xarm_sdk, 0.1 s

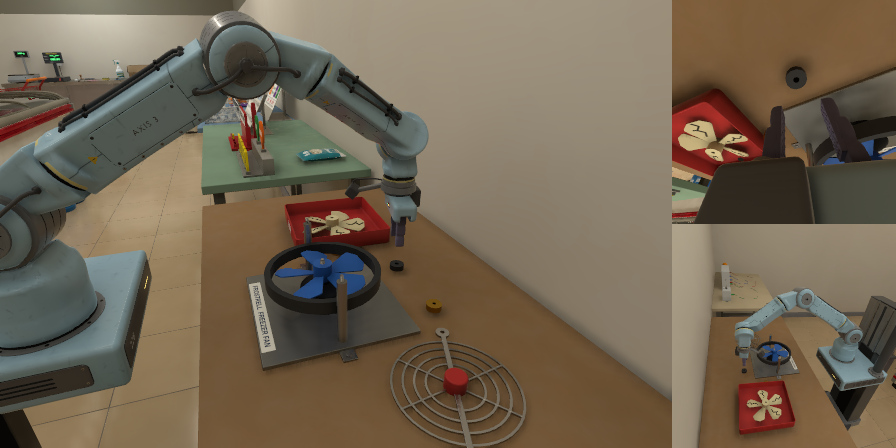R 693 27 83, -1 1 -100, -26 -97 0, 37. Base. Camera 356 -621 429, 28 87 -41, 95 -31 -2
arm.set_servo_cartesian([693.0, 27.3, 83.1, -179.8, 0.5, -14.9])
arm.set_gripper_position(439)
base.move(0.0, 0.0, 0.0)

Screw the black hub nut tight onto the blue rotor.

arm.set_servo_cartesian([696.4, 27.7, 54.4, -179.5, 0.1, -16.9])
base.move(0.1, -0.1, 0.0)
